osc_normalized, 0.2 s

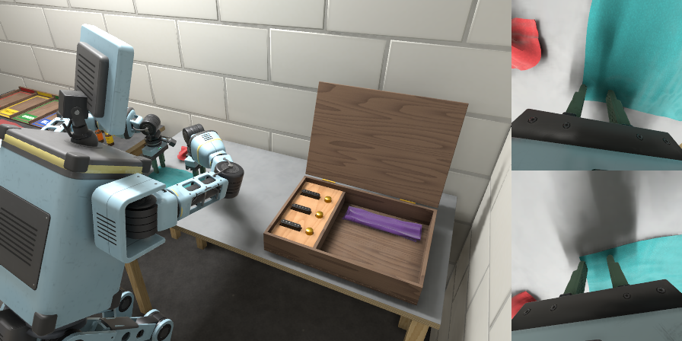R 552 -17 14, 0 1 -100, -99 -14 -1, 36. L 523 189 15, 0 0 -100, -99 -14 0, 36. Base. Camera -356 -909 891, 69 46 -56, 54 -84 -3

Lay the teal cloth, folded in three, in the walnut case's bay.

[0.000, -0.001, -0.021, 0.000, 0.000, 0.000, 0.34, 0.000, 0.000, -0.021, 0.000, 0.000, 0.000, 0.34, 0.000, 0.000, 0.000]
